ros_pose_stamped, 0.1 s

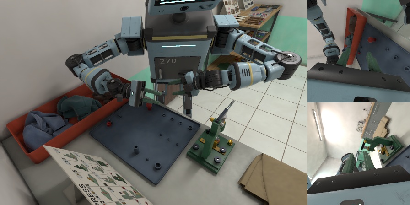R 469 -105 260, 36 93 0, 46 -18 -87, 28. L 305 -33 192, -30 -85 -43, 24 37 -90, 49. Base. Camera 1027 -79 701, -77 -6 -64, -4 100 -5
right_pose: {position: {x: 0.4686, y: -0.1051, z: 0.2598}, orientation: {x: -0.706, y: -0.053, z: -0.306, w: 0.636}}
right_gripper: {position: 0.0279}
left_pose: {position: {x: 0.3054, y: -0.0325, z: 0.1923}, orientation: {x: -0.186, y: -0.825, z: 0.529, w: 0.064}}
left_gripper: {position: 0.0492}
base: {forward: 0.0000, left: 0.0000, turn_left: 0.000}

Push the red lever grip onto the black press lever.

right_pose: {position: {x: 0.4686, y: -0.1048, z: 0.2599}, orientation: {x: -0.705, y: -0.054, z: -0.306, w: 0.637}}
left_pose: {position: {x: 0.2916, y: -0.0468, z: 0.1759}, orientation: {x: -0.097, y: -0.831, z: 0.527, w: 0.148}}
base: {forward: 0.0001, left: 0.0003, turn_left: 0.000}
